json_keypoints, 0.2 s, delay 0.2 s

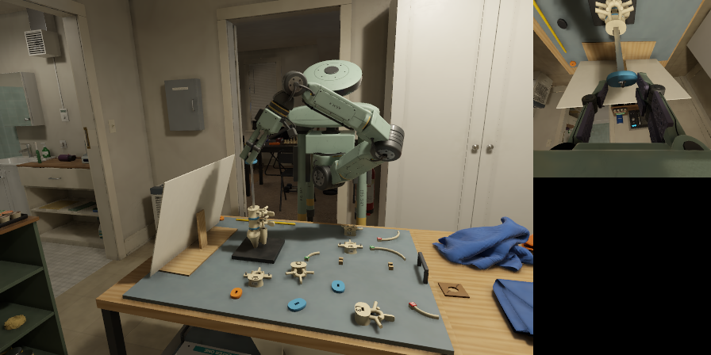R 633 -201 1197, 8 -55 -83, 99 -1 10, 46. Base. Camera 1513 111 1355, -93 -28 -24, -28 96 -4
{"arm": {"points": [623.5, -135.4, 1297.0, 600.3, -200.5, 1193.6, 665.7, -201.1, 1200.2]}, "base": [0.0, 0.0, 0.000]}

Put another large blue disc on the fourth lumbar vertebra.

{"arm": {"points": [623.4, -135.3, 1267.8, 605.0, -200.5, 1164.9, 660.8, -201.0, 1170.5]}}
